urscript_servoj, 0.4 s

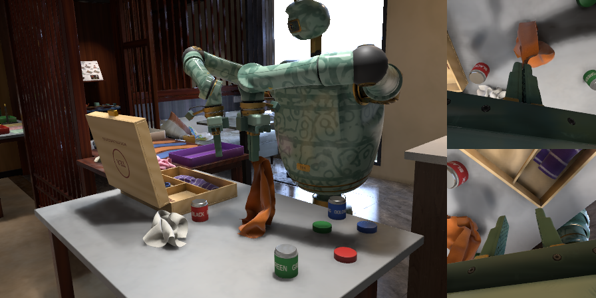R joints 128 34 -123 117 -92 72 -90, 430 -130 170, -1 11 -99, -63 -78 -7, 41. L joints 113 27 -100 101 -111 101 27, 477 91 197, 1 0 -100, 26 97 1, 2. Torso joints 290. Base. Camera 1170 835 437, -61 -77 -21, -78 63 -5
servoj([2.2333, 0.5997, -2.1429, 2.0356, -1.5978, 1.2514, -1.5753]) # right
rq_move(160) # right
servoj([1.9685, 0.4665, -1.7486, 1.7698, -1.9347, 1.7603, 0.4717]) # left
rq_move(250) # left
set_torso([0.290])
set_base([0.000, 0.000, 0.0000])

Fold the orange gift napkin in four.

servoj([2.2462, 0.5431, -2.1507, 2.0258, -1.6062, 1.2914, -1.7401]) # right
servoj([1.8830, 0.5084, -1.7656, 1.9670, -2.0191, 1.6920, 0.6677]) # left
rq_move(245) # left
